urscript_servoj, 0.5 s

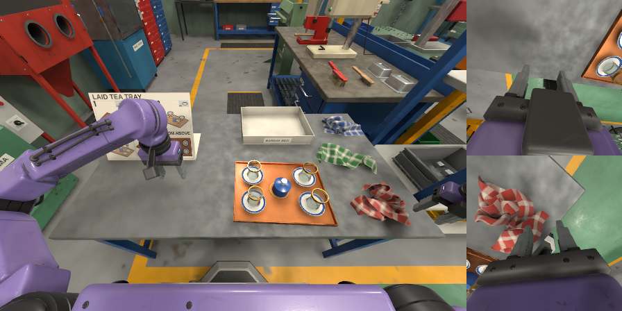R joints 146 120 57 99 9 145 -30, 308 -632 887, 0 0 -100, -71 -70 0, 47. L joints 87 58 111 125 -31 -134 117, 397 190 982, 0 0 -100, -1 -100 0, 57. Torso joints 680. Base. Head 0 50. Camera 127 0 1392, 64 0 -77, 0 -100 0
servoj([2.5564, 2.0941, 0.9964, 1.7256, 0.1556, 2.5329, -0.5274]) # right
rq_move(128) # right
servoj([1.5112, 1.0067, 1.9341, 2.1732, -0.5465, -2.3414, 2.0434]) # left
rq_move(100) # left
set_torso([0.680])
set_base([0.000, 0.000, 0.0000])
set_head([0.0025, 0.8721])

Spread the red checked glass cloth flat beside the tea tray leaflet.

servoj([2.5550, 2.1077, 0.9768, 1.7237, 0.1799, 2.4883, -0.4196]) # right
servoj([1.5096, 1.0069, 1.9342, 2.1737, -0.5483, -2.3406, 2.0427]) # left
set_base([0.000, 0.000, 0.0002])
